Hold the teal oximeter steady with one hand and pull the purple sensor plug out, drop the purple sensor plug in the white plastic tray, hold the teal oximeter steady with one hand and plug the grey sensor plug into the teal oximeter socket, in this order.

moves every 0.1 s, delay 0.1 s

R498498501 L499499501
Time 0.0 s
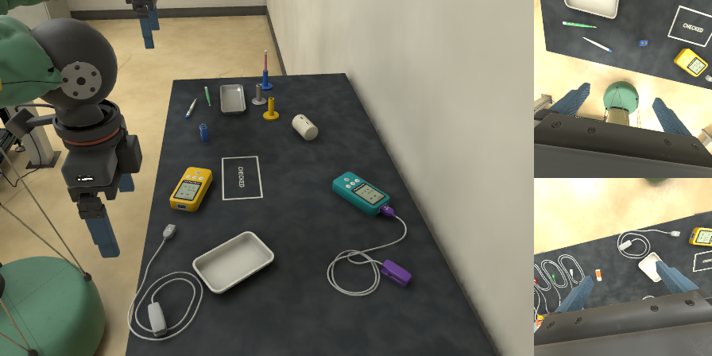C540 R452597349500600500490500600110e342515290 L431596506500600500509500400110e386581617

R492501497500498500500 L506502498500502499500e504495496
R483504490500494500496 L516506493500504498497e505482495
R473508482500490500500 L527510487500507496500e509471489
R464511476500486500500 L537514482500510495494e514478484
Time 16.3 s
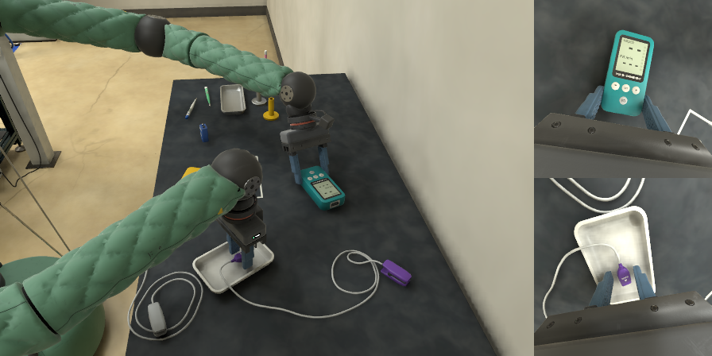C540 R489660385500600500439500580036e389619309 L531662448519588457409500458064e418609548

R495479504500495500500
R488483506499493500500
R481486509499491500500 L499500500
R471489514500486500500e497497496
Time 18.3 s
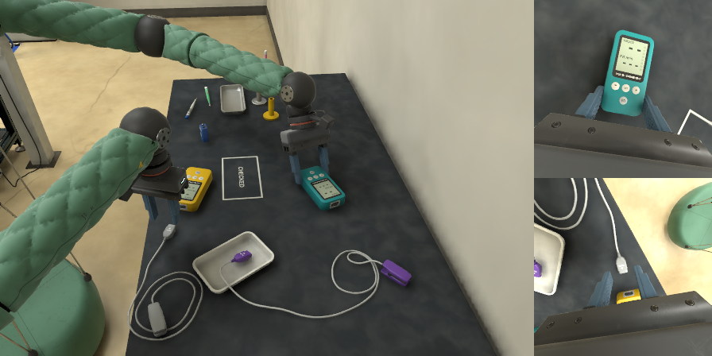C540 R448654405500600500403500524039e380618301 L531662448519588457409500459064e418609548

R500507499
R501514498500499500500
R501517498
R500517499
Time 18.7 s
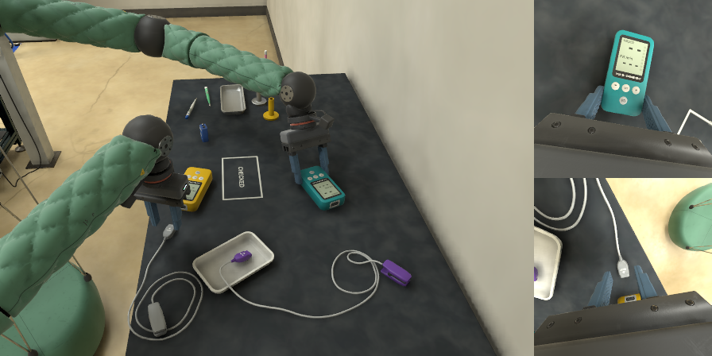C540 R449660404500600500403500523039e378619301 L531662448519588457409500459064e418609548

R499513500
R499509501
R499504501
hold
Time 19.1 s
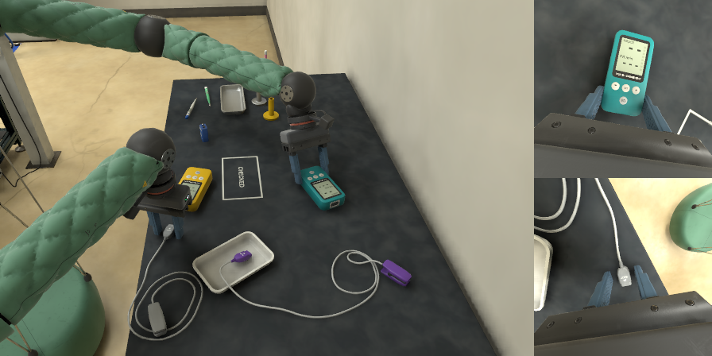C540 R449665404500600500403500523039e377621301 L530662448519588457409500459064e418609548

hold
R499498501500500500461
hold
hold
hold
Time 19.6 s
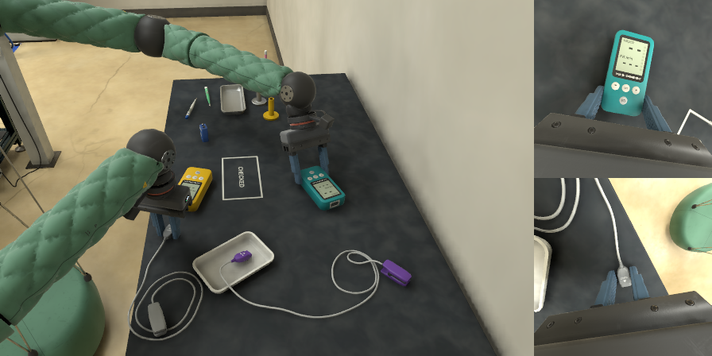C540 R449665404500600500403500523019e377621301 L530662448519588457409500459064e418609548

hold
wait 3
R499486501500499500500
R499472501
R499460501499498500500
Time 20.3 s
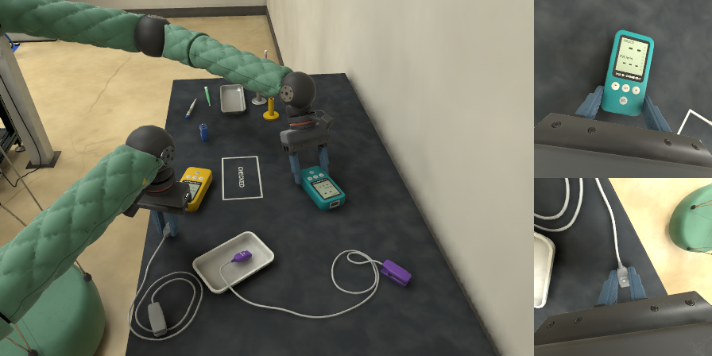C540 R449659404500600501402500522019e378619300 L530662448519588457409500459064e418609548

R499454501499497500500
R502456502500496500500e513485505
R507461502500496500500
R513467502500496500500e516486509
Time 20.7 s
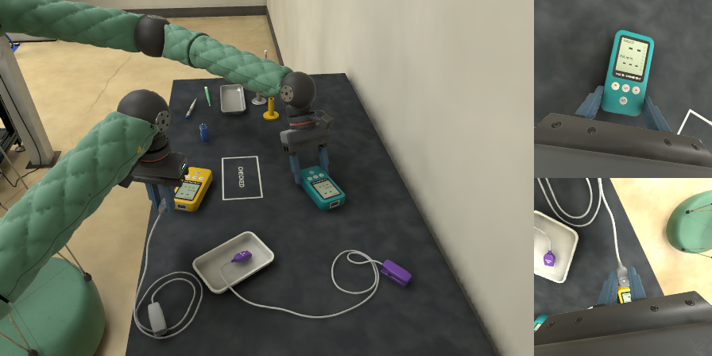C540 R452639404501600500401501516019e383612302 L530662448519588457409500459064e418609548

R519474504500495500500e518481509
R528480505500494500500e521483513
R534486506500493500500
R545492507500491500500
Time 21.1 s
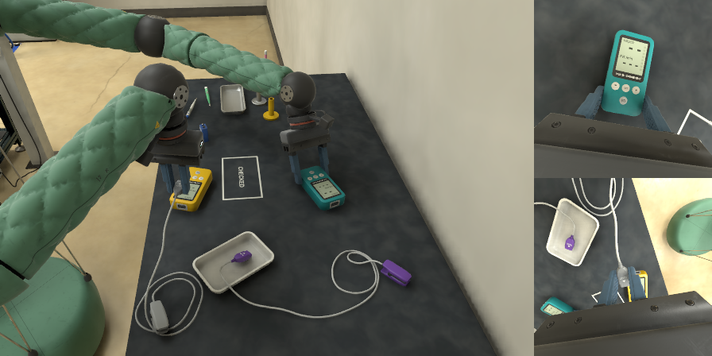C540 R465632406500600500400500506019e391606306 L530662448519588457409500459064e418610548

R552497507500490499500
R556498508500489499500
R559498509500489499500
R558499509499489499500e531495538
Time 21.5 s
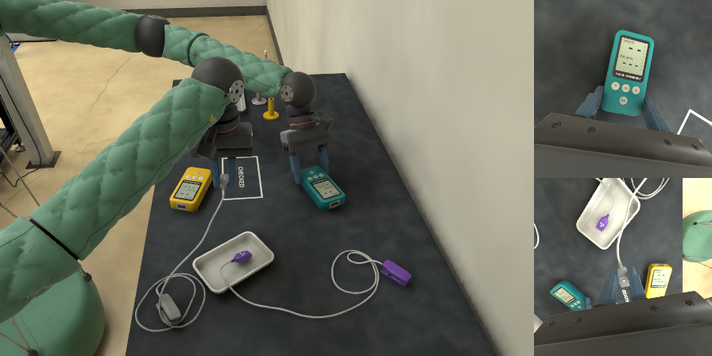C540 R487632408499600501400499492019e403605319 L531662448519588457409500459064e418609548

R558498508499489498500e531492540
R560498508500489498500e531493544
R559498508500489498500e531491547
R556498508500490499500
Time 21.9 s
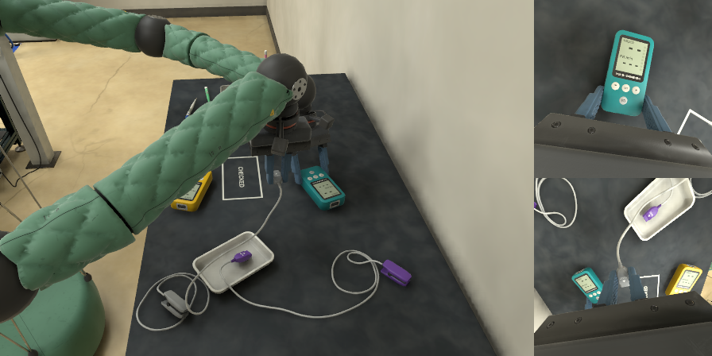C540 R516632412499600500404499473019e415600336 L531662448519588457409500458064e418609548

R554499508500490499500
R550501508499491498500
R541505507499492498500
R534510506500493498500
